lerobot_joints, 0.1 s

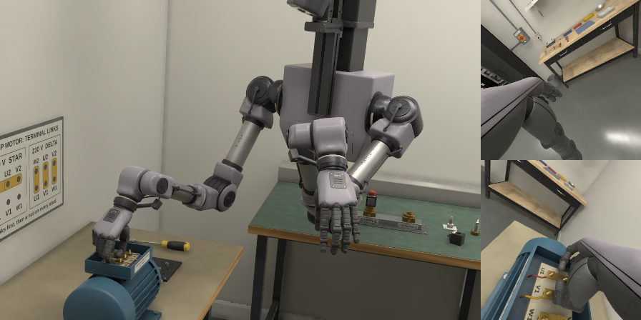R joints 23 7 90 11 -76 -6, 602 -307 198, 0 0 -100, 99 11 0, 6, tips 15 31 109, 22 62 109, 5 43 73, -11 40 65, -27 38 59. L joints 42 -13 102 -36 -110 20, 564 263 422, 0 0 -100, -80 -61 0, 96, tips 15 12 123, 26 -105 124, 5 -106 125, -16 -106 122, -40 -102 103. Torso joints 542. Base. Camera 1650 746 883, -81 -53 -26, -56 83 7
{"right_j1.pos": 23.2, "right_j2.pos": 7.4, "right_j3.pos": 90.0, "right_j4.pos": 11.3, "right_j5.pos": -76.4, "right_j6.pos": -6.1, "right_grip.pos": 7, "right_thumb_x.pos": 14.9, "right_thumb_y.pos": 31.1, "right_thumb_z.pos": 108.6, "right_index_x.pos": 22.2, "right_index_y.pos": 61.5, "right_index_z.pos": 109.5, "right_middle_x.pos": 5.0, "right_middle_y.pos": 43.2, "right_middle_z.pos": 72.9, "right_ring_x.pos": -11.3, "right_ring_y.pos": 39.9, "right_ring_z.pos": 64.7, "right_little_x.pos": -27.1, "right_little_y.pos": 38.0, "right_little_z.pos": 58.7, "left_j1.pos": 41.7, "left_j2.pos": -12.8, "left_j3.pos": 102.0, "left_j4.pos": -36.3, "left_j5.pos": -109.7, "left_j6.pos": 20.2, "left_grip.pos": 100, "left_thumb_x.pos": 15.0, "left_thumb_y.pos": 12.0, "left_thumb_z.pos": 123.1, "left_index_x.pos": 25.9, "left_index_y.pos": -105.4, "left_index_z.pos": 124.4, "left_middle_x.pos": 5.0, "left_middle_y.pos": -106.2, "left_middle_z.pos": 125.3, "left_ring_x.pos": -16.1, "left_ring_y.pos": -106.3, "left_ring_z.pos": 121.7, "left_little_x.pos": -39.7, "left_little_y.pos": -102.0, "left_little_z.pos": 103.2, "t1.pos": 541.9, "forward.pos": 0.0, "left.pos": 0.0, "turn_left.pos": 0.0}

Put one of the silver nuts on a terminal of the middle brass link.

{"right_j1.pos": 23.6, "right_j2.pos": 7.8, "right_j3.pos": 92.7, "right_j4.pos": 11.6, "right_j5.pos": -78.7, "right_j6.pos": -5.6, "right_grip.pos": 11, "right_thumb_x.pos": 14.9, "right_thumb_y.pos": 28.1, "right_thumb_z.pos": 108.6, "right_index_x.pos": 22.2, "right_index_y.pos": 65.0, "right_index_z.pos": 109.6, "right_middle_x.pos": 5.0, "right_middle_y.pos": 43.2, "right_middle_z.pos": 73.9, "right_ring_x.pos": -11.3, "right_ring_y.pos": 39.9, "right_ring_z.pos": 65.7, "right_little_x.pos": -27.2, "right_little_y.pos": 38.0, "right_little_z.pos": 58.8, "left_j1.pos": 41.6, "left_j2.pos": -12.8, "left_j3.pos": 102.0, "left_j4.pos": -36.3, "left_j5.pos": -109.7, "left_j6.pos": 20.2, "left_grip.pos": 100, "left_thumb_x.pos": 15.0, "left_thumb_y.pos": 11.9, "left_thumb_z.pos": 123.1, "left_index_x.pos": 25.9, "left_index_y.pos": -105.4, "left_index_z.pos": 124.4, "left_middle_x.pos": 5.0, "left_middle_y.pos": -106.2, "left_middle_z.pos": 125.3, "left_ring_x.pos": -16.1, "left_ring_y.pos": -106.3, "left_ring_z.pos": 121.7, "left_little_x.pos": -39.7, "left_little_y.pos": -102.0, "left_little_z.pos": 103.2, "t1.pos": 541.9, "forward.pos": -0.2, "left.pos": 0.0, "turn_left.pos": 0.0}
